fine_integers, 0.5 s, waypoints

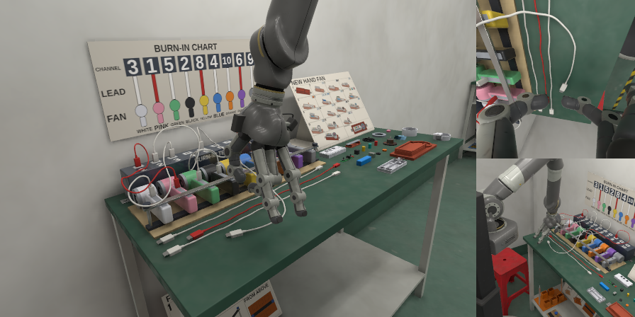R 562 -44 97, 25 11 -96, -87 46 -17, 21, tips 0 -24 157, 30 123 158, 0 20 159, -30 120 161. Base. Camera 325 423 341, 45 -83 -33, -89 -45 -7
56174,-4423,9665,-14967,24451,-554,2087,0,-2415,15730,3034,12298,15762,0,2002,15911,-3034,12034,16081,0,0,0

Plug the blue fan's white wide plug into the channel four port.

55895,-1471,3632,-11883,25571,2003,2011,0,-2276,15773,3034,12492,15697,0,2074,15987,-3034,12595,15651,-3,-1,0
